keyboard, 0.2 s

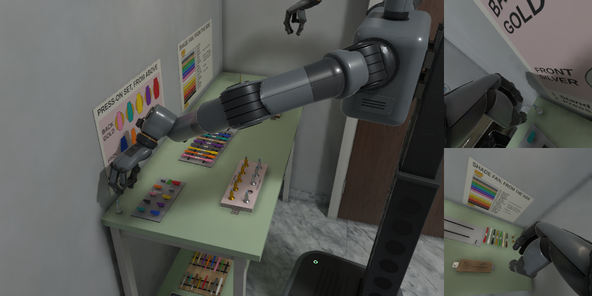R 294 437 1565, 0 100 0, -75 0 66, 22, tips 17 28 124, 25 66 125, 6 66 124, -13 40 66. L -286 690 871, -11 99 -12, 69 16 70, 22, tips 17 -28 124, 25 -66 125, 6 -66 124, -13 -40 67. Base. Camera 790, 0 54 84, 100 0 0

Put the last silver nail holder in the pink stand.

L> a12 f13 s1
